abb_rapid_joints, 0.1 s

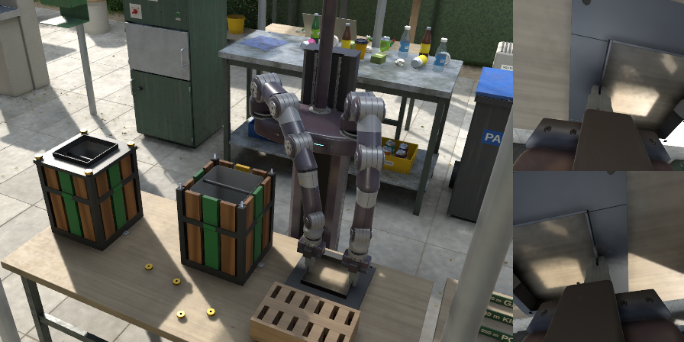R joints -50 95 20 39 0 25 50, 342 144 28, 0 0 -100, -1 -100 0, 2. L joints 24 72 55 50 0 3 -24, 344 317 31, 0 0 -100, -1 -100 0, 3. Torso joints 772. Base. Camera 1749 567 1323, -78 -36 -51, -43 90 2
T_ROB_R: MoveAbsJ [-49.8,95.1,20.2,39.4,-0.1,25.2,50.2], vmax, fine, tool0;
T_ROB_R: g_MoveTo 2.5;
T_ROB_L: MoveAbsJ [24.1,71.7,54.5,50.2,-0.4,3.4,-24.4], vmax, fine, tool0;
T_ROB_L: g_MoveTo 2.5;
Set_torso [772.5];
Set_base [0.0,0.0,0.0];

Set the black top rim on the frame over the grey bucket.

T_ROB_R: MoveAbsJ [-49.8,94.9,20.4,39.5,-0.1,25.1,50.3], vmax, fine, tool0;
T_ROB_R: g_MoveTo 0.0;
T_ROB_L: MoveAbsJ [24.1,71.5,54.6,50.4,-0.3,3.3,-24.5], vmax, fine, tool0;
T_ROB_L: g_MoveTo 0.3;
Set_base [-0.1,0.1,0.0];
